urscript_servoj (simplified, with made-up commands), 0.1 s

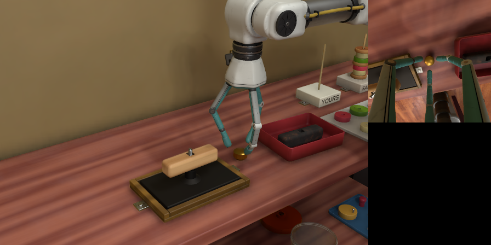R joints 99 36 -90 122 94 -91 -136, 503 -61 38, 0 0 -100, -75 -66 0, 43, tips 0 -28 200, 24 14 199, -24 14 199. Torso joints 292. Camera -106 564 526, 71 -54 -45, -61 -79 0
servoj([1.7341, 0.6328, -1.5682, 2.1260, 1.6464, -1.5832, -2.3725])
rq_move(192)
set_thumb([0.000, -0.028, 0.200])
set_index([0.024, 0.014, 0.199])
set_middle([-0.024, 0.014, 0.199])
set_torso([0.292])

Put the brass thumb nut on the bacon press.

servoj([1.7111, 0.6340, -1.5985, 2.1274, 1.6089, -1.5557, -2.3734])
rq_move(203)
set_thumb([0.000, -0.026, 0.200])
set_index([0.023, 0.013, 0.199])
set_middle([-0.023, 0.013, 0.199])
set_torso([0.293])
